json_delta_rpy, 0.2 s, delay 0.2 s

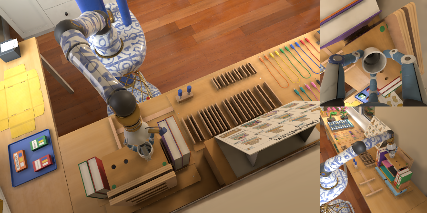R 705 -21 358, 31 -1 -95, 48 -86 17, 52, tips 0 -34 146, 29 17 146, -30 16 146. Base. Camera 928 16 1129, -42 9 -90, 39 92 -9

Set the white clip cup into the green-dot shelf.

{"arm": {"position": {"x": 0.0, "y": -0.7, "z": -5.1}, "grip": 0.26}}
